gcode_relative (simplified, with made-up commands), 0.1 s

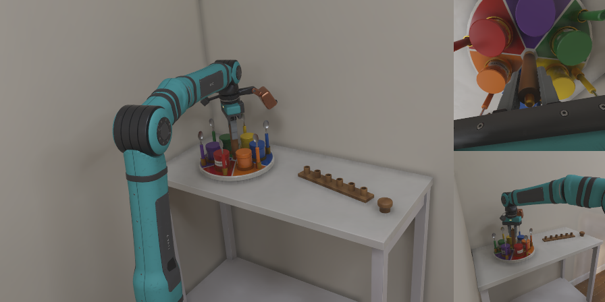R 627 -268 977, 0 0 -100, 99 14 0, 25. Base. Camera -1040 -204 1690, 91 -2 -42, -7 -99 -11

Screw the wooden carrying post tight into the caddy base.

G91 G1 X0.0 Y0.0 Z0.0 A0.0 B0.0 C-11.7 S13.1
